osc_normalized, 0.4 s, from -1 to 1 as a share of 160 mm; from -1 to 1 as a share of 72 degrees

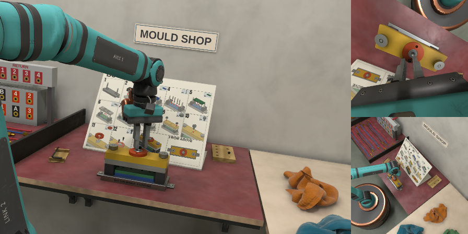R 470 14 115, 0 0 -100, -84 54 0, 17. Base. Camera -311 -484 444, 87 43 -24, 47 -88 11

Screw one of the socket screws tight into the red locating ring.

[0.001, 0.002, 0.000, 0.001, 0.006, 0.666, 0.69, 0.000, 0.000, 0.000]
